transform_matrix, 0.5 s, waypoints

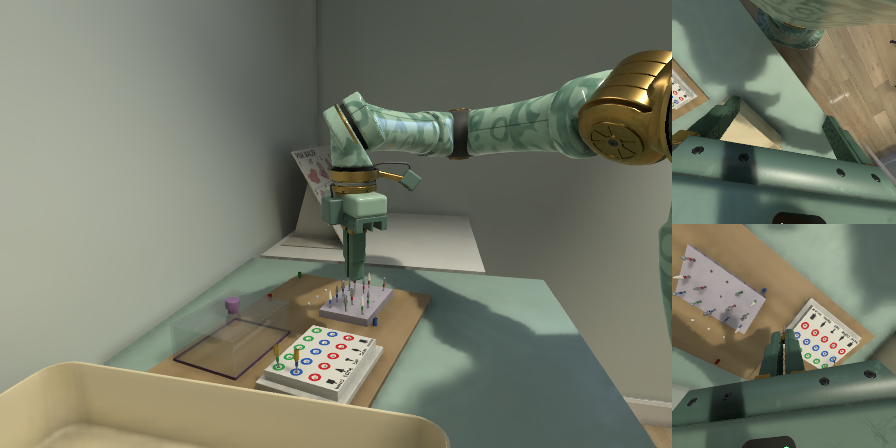R 356 -452 123, -1 -1 -100, 0 100 -1, 5. L 285 1 319, 0 0 -100, 0 100 0, 110. Base. Camera 611 65 335, -39 -89 -24, -92 40 0
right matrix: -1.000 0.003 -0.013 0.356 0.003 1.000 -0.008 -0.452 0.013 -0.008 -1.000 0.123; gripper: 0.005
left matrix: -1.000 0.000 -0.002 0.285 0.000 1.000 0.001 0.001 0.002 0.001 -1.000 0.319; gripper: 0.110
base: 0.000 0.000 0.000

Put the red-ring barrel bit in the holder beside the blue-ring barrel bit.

right matrix: -1.000 0.003 -0.003 0.445 0.003 1.000 0.001 -0.365 0.003 0.001 -1.000 0.119; gripper: 0.000
left matrix: -1.000 0.000 -0.002 0.285 0.000 1.000 -0.001 0.001 0.002 -0.001 -1.000 0.319
